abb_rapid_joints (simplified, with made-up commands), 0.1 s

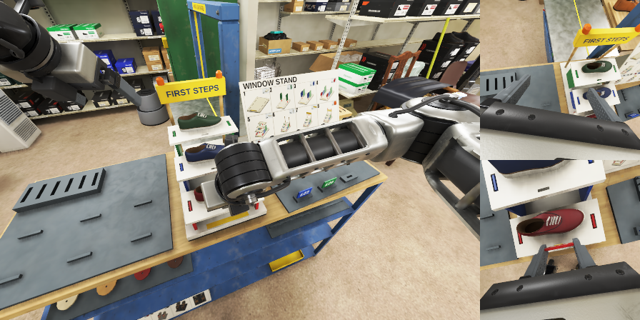R joints 86 15 -95 122 -121 86 88, 355 30 982, 39 15 -91, 35 -94 0, 49. L joints 101 69 -74 121 -103 87 52, 466 280 1180, 62 0 -79, 0 -100 0, 110. Torso joints 458. Base. Camera 122 1 1336, 72 0 -69, 1 -100 0
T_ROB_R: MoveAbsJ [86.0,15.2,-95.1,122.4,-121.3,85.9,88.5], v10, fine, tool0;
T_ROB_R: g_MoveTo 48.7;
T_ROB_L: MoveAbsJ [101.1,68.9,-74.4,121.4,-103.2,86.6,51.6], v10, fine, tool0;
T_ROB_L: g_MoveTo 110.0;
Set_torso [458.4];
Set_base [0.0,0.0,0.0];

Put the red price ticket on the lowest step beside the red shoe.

T_ROB_R: MoveAbsJ [85.1,13.8,-95.8,121.4,-122.5,85.7,89.1], v100, fine, tool0;
T_ROB_R: g_MoveTo 38.8;
T_ROB_L: MoveAbsJ [101.0,68.9,-74.4,121.5,-103.2,86.5,51.6], v10, fine, tool0;
